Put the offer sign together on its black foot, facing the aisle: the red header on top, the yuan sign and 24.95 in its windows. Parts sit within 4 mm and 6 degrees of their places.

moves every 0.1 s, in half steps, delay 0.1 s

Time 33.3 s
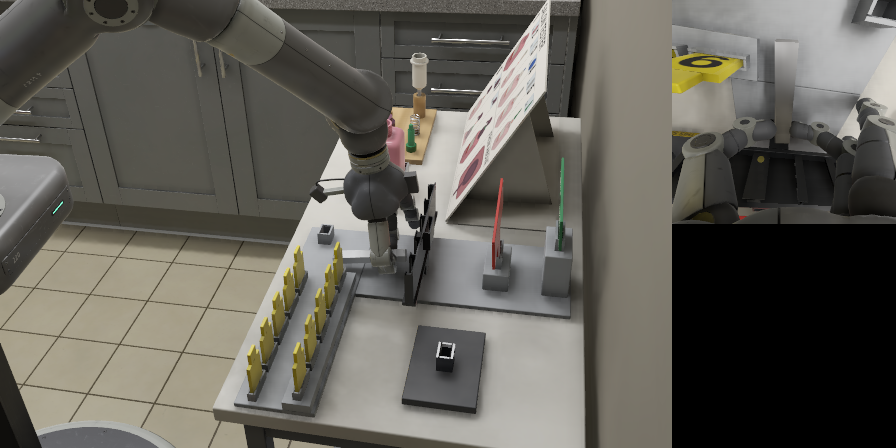C535 R509704518515599498515499599015t500478657i530601674m500516660r470600675e430574484

R492480501m500493497
R495486502t500504498i500499500m500492496
Rt500505498i500497501m500491495
Rt500506497i500496501m500490494
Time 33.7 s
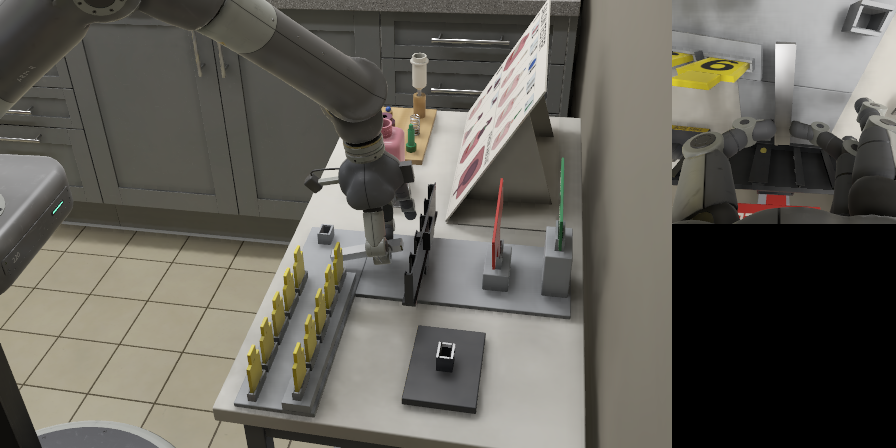C535 R507700518515599498515499599015t500478658i530600674m500517660r470600675e428571484

Rt500507497i500496501m500489494
Rt500506497i500498501m500490495
R498494501t500505498m500491496
R496488500m500492496
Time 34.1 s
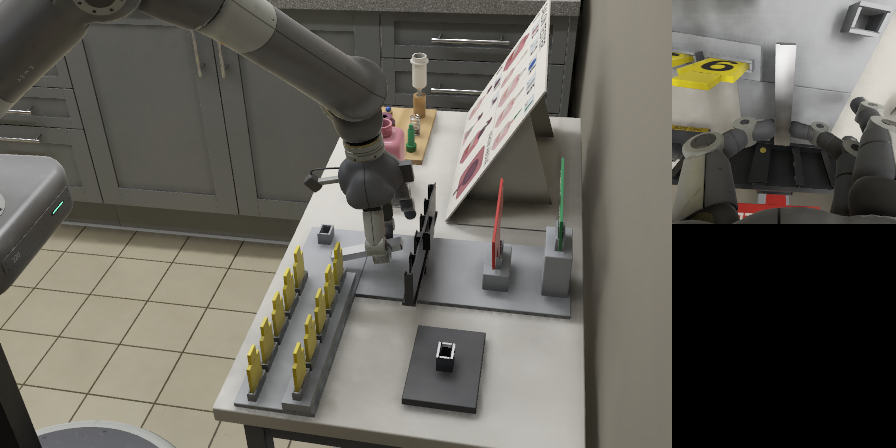C535 R507700519515599498515499599015t500478657i530595676m500516659r470600675e428571484

R496478500t500504498m500493497
R494472501
R494468501
R491466500
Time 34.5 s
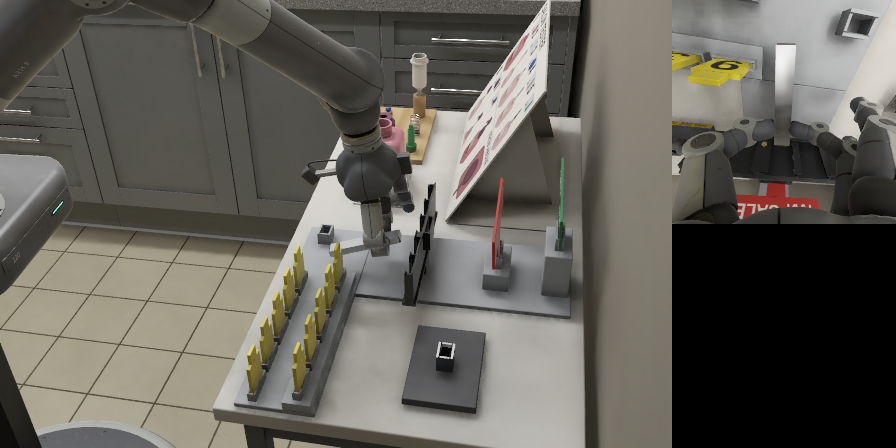C535 R507695519515599498515499599015t500478658i530595676m500516660r470600675e425568484

R494462501m500493497
R494460501
R494458501
R494460501m500494497e482484493
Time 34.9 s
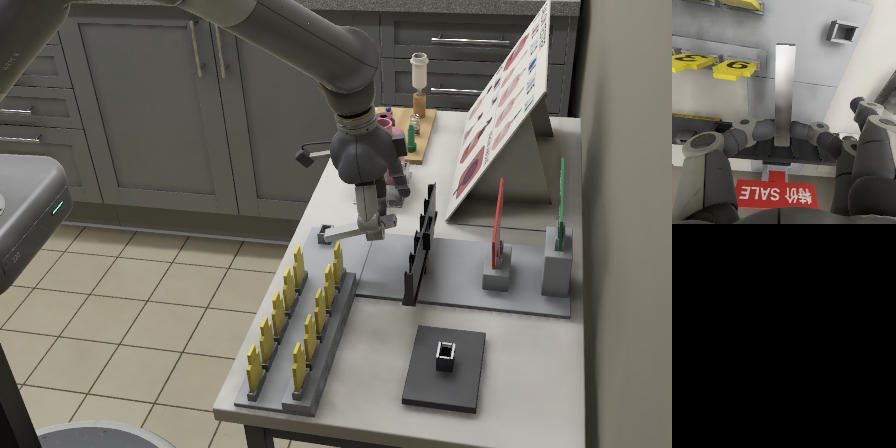C535 R505687519515599498515499599015t500478658i530595676m500516660r470600675e421564483

R496464502
R498472501
R500484500
hold
